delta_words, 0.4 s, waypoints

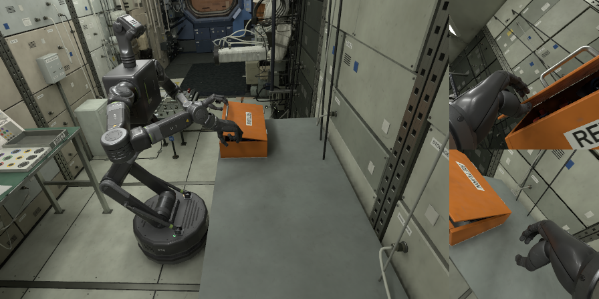R -15 603 981, 16 98 7, 92 -18 35, 34, tips 15 23 124, 24 71 125, 6 71 125, -10 40 66, -22 39 59. L -45 643 1454, 91 41 -6, -41 91 3, 19, tips 15 -30 125, 24 -64 126, 6 -64 125, -10 -40 66, -22 -39 60. Base. Camera 797, -4 55 84, 100 7 0

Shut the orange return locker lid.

R right 0 tipaway 0 open 1t500500500i500500500m500500500r500500500l501500500 L left 4 down 10 close 3t500498500i500500500m500500500r500500500l500500500 B500500500
